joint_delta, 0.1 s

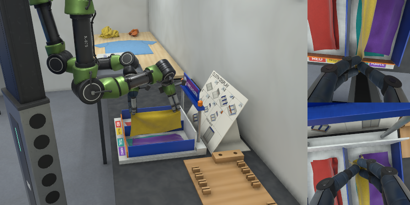R joints 7 -9 107 33 -70 101, 490 -233 176, 25 -15 -96, -48 -88 1, 0, tips 0 -7 145, 12 6 147, -12 7 147. L joints -48 2 97 36 -84 111, 313 -134 176, 1 2 -100, -47 -88 -2, 0, tips 0 6 144, 12 -4 147, -12 -7 144. Torso joints 838. Base. Camera -390 -1218 795, 55 73 -41, 79 -61 -2

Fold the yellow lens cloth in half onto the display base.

R462513472487533525500t500513494i500488494m500490495 L533487499508492466501t500491495i500512495m500501499 B500500500
